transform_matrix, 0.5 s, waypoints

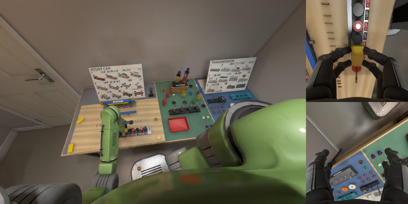R 111 -566 177, 0 0 -100, 68 73 0, 126, tips 18 -74 147, 18 74 147, -18 74 147, -18 -74 147. L 375 113 81, 1 0 -100, -99 17 -1, 24, tips 19 20 146, 18 -20 146, -18 -20 145, -18 20 145. Base. Camera 98 -22 792, 52 -16 -84, -29 -96 0
right matrix: -0.731 0.683 0.001 0.111 0.683 0.731 0.000 -0.566 -0.001 0.000 -1.000 0.177; gripper: 0.126; thumb: 0.018 -0.074 0.147; index: 0.018 0.074 0.147; middle: -0.018 0.074 0.147; ring: -0.018 -0.074 0.147
left matrix: -0.172 -0.985 0.006 0.375 -0.985 0.172 -0.003 0.113 0.002 -0.006 -1.000 0.081; gripper: 0.024; thumb: 0.019 0.020 0.146; index: 0.018 -0.020 0.146; middle: -0.018 -0.020 0.145; ring: -0.018 0.020 0.145
base: 0.000 0.000 0.000

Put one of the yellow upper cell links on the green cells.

right matrix: -0.731 0.683 0.000 0.112 0.683 0.731 0.000 -0.566 0.000 0.000 -1.000 0.178
left matrix: -0.172 -0.985 0.003 0.375 -0.985 0.172 -0.008 0.113 0.008 -0.005 -1.000 0.091; gripper: 0.010; thumb: 0.019 0.006 0.141; index: 0.018 -0.001 0.138; middle: -0.018 -0.002 0.139; ring: -0.018 0.000 0.138
